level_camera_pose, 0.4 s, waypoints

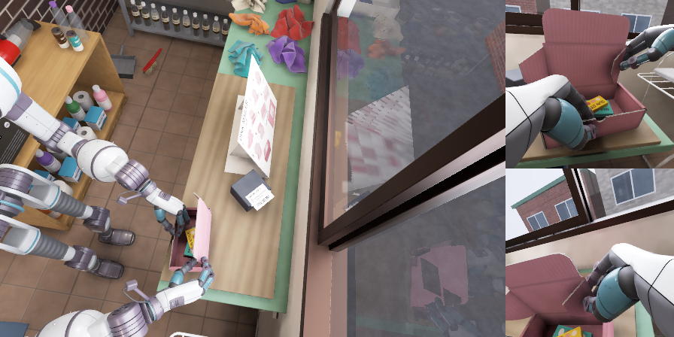R -72 971 128, 21 60 77, 98 -15 -15, 8, tips 20 47 151, 30 74 154, 5 76 154. L -172 1067 251, 13 79 -59, -98 18 2, 0, tips 23 -52 150, 29 -69 154, 6 -69 153. Base. Camera 1949, 10 90 43, 99 -11 0
R482743282521560577598485485008t500500500i500500500m500500500 L457767313513579441402518502000t500500500i500500500m500500500 B500500500

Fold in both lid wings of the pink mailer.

R479738275520560577598486486031t501485502i500510501m500507501 L457768312512580441402517503000t500498500i500503500m500501500
